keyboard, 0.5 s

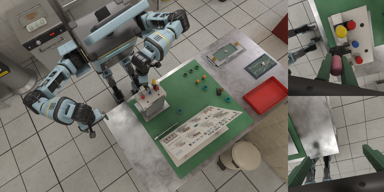R -305 901 209, 0 100 0, -83 0 -56, 110. L -54 896 453, 1 100 1, 8 0 -100, 20. Base. Camera 1180, -6 93 38, 100 6 0

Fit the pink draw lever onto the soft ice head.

L> d3 f6 s1 k1 j1 x20
